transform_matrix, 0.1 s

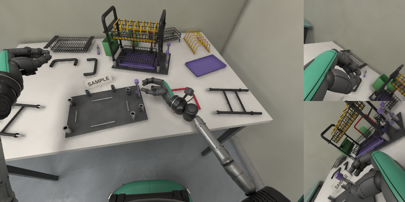R 533 2 92, 17 99 0, 99 -17 -1, 23, tips 15 28 124, 24 66 125, 6 66 125, -9 40 66, -21 39 59. L 505 297 269, 82 -43 -38, -52 -83 -19, 0, tips 16 -45 121, 24 -54 125, 6 -52 124, -9 -40 58, -21 -37 54. Base. Head -3 45. Camera 144 -5 504, 60 -4 -80, -5 -100 1
right matrix: 0.008 0.985 0.172 0.533 0.001 -0.172 0.985 0.002 1.000 -0.008 -0.002 0.092; gripper: 0.023; thumb: 0.015 0.028 0.124; index: 0.024 0.066 0.125; middle: 0.006 0.066 0.125; ring: -0.009 0.040 0.066; little: -0.021 0.039 0.059
left matrix: 0.234 -0.523 0.820 0.505 -0.349 -0.832 -0.431 0.297 0.907 -0.185 -0.378 0.269; gripper: 0.000; thumb: 0.016 -0.045 0.121; index: 0.024 -0.054 0.125; middle: 0.006 -0.052 0.124; ring: -0.009 -0.040 0.058; little: -0.021 -0.037 0.054
base: 0.000 0.000 0.000
head: -0.055 0.780

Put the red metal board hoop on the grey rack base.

right matrix: 0.007 0.985 0.171 0.531 0.000 -0.171 0.985 -0.008 1.000 -0.007 -0.001 0.093; gripper: 0.022; thumb: 0.014 0.028 0.124
left matrix: 0.235 -0.523 0.820 0.505 -0.349 -0.832 -0.431 0.298 0.907 -0.185 -0.378 0.269; thumb: 0.016 -0.048 0.120; index: 0.023 -0.053 0.125; middle: 0.005 -0.050 0.123; ring: -0.010 -0.041 0.058; little: -0.020 -0.037 0.054
